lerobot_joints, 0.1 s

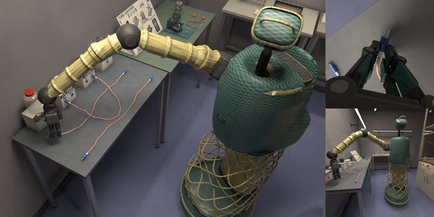R joints 118 16 3 65 3 -51 -6, 950 -367 71, 8 20 -98, -16 -96 -21, 14. Torso joints 661. Camera 932 687 1298, -34 -59 -73, -89 45 5
{"j1.pos": 118.3, "j2.pos": 16.5, "j3.pos": 3.1, "j4.pos": 64.5, "j5.pos": 2.6, "j6.pos": -51.4, "j7.pos": -5.5, "grip.pos": 13, "t1.pos": 660.6}

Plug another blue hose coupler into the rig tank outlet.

{"j1.pos": 119.7, "j2.pos": 17.1, "j3.pos": 2.0, "j4.pos": 66.7, "j5.pos": 5.4, "j6.pos": -48.7, "j7.pos": 0.2, "grip.pos": 0, "t1.pos": 660.6}
